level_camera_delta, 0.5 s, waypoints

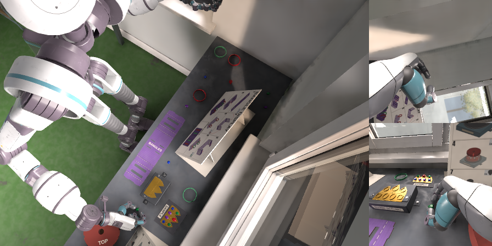R -227 1421 -19, 37 83 42, 75 0 -66, 12, tips 25 36 133, 26 81 135, 8 54 93. L 89 988 764, 18 -34 -92, -98 -13 -14, 12, tips 24 -36 133, 26 -81 135, 9 -54 93. Camera 1420, -1 96 28, 100 1 0

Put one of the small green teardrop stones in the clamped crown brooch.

R498495500500500500491t500505501i501492500m500500500 L500500500500500500499t500501500i500500500m501500500
